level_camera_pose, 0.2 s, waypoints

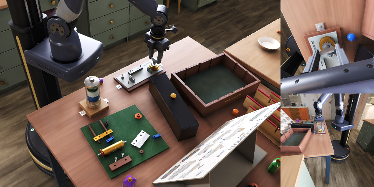R 113 831 1038, 0 100 0, 69 0 -73, 40. Base. Camera 1745, 4 72 70, 100 -5 0
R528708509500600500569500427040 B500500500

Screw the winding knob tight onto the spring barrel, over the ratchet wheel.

R528708509500600500508500400034
